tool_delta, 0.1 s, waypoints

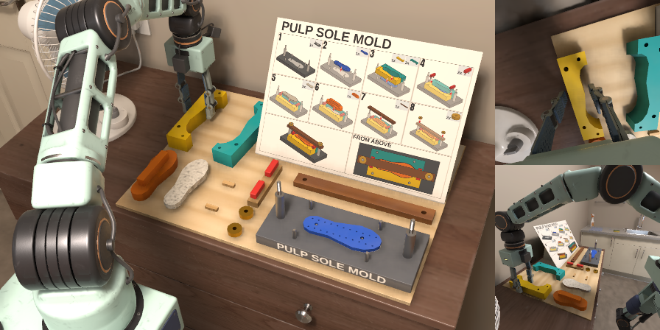R -185 849 1169, -1 100 0, 90 1 -44, 52. Base. Camera 896, -5 67 74, 100 8 0

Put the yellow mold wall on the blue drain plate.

R500500500499499500472 B501501500
